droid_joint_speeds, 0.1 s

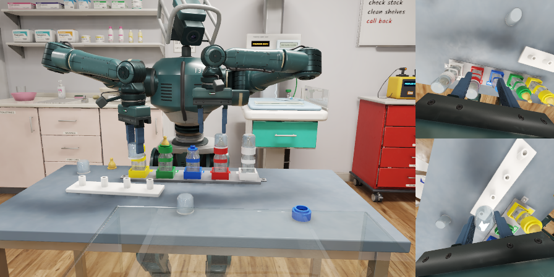R joints 109 30 -106 102 -76 80 -65, 447 -97 138, 2 1 -100, -73 -68 -2, 42. L joints 106 38 -92 114 -75 93 -105, 386 120 183, -1 0 -100, -2 -100 0, 56. Torso joints 349. Base. Camera 1267 150 354, -97 -5 -22, -5 100 1

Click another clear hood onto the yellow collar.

[0.30, 0.43, 0.37, 0.80, 0.35, 0.37, -0.69, 0.67, -0.34, -0.53, -0.14, -1.01, -0.34, -0.16, -0.50, 0.49, 0.000, 0.000, 0.000, 0.00]
